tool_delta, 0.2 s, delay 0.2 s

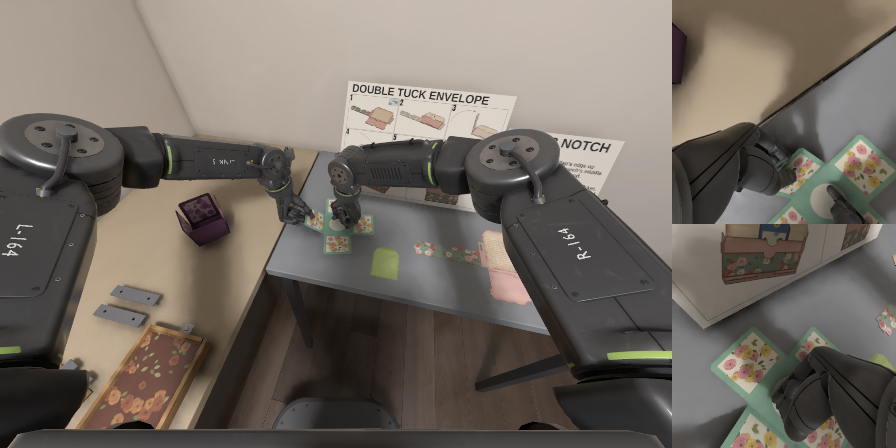R -1 525 455, -60 80 5, 80 60 2, 0, tips 18 36 68, 15 35 103, 5 36 62, -8 33 56, -19 32 50. L -70 503 444, 78 63 -6, 62 -78 -7, 0, tips 13 -34 104, 20 -44 105, 6 -43 105, -8 -36 47, -19 -35 42. Base. Head 0 50. Camera 532, 0 77 64, 100 0 0

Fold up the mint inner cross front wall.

R500501501500500500500t500501500i498509503m500500500r500500500l501500501 L501503499t500499500i500500499m499500500r500500500l500500500 B500500500
